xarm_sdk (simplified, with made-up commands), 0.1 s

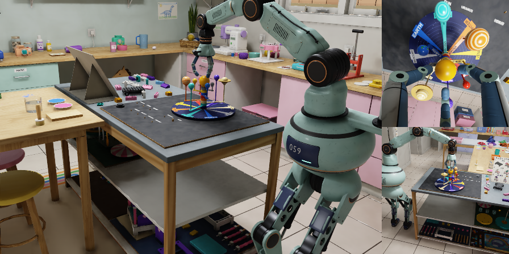R 4 -658 966, 0 0 -100, -21 -98 0, 57, tips 0 -36 146, 31 18 146, -32 18 146. Base. Camera 1121 776 1331, -55 -76 -34, -81 58 2
arm.set_servo_cartesian([4.4, -658.5, 966.4, -180.0, 0.2, -11.9])
arm.set_gripper_position(340)
arm.move_thumb(0.0, -36.5, 146.1)
arm.move_index(31.4, 17.9, 146.3)
arm.move_middle(-31.7, 18.4, 146.2)
base.move(0.0, 0.0, 0.0)

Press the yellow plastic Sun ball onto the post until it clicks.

arm.set_servo_cartesian([4.2, -658.9, 973.3, -179.9, 0.2, -11.9])
arm.set_gripper_position(347)
arm.move_thumb(0.0, -35.9, 146.0)
arm.move_index(32.0, 18.0, 146.2)
arm.move_middle(-31.6, 18.4, 146.2)
base.move(-0.1, 0.0, 0.0)
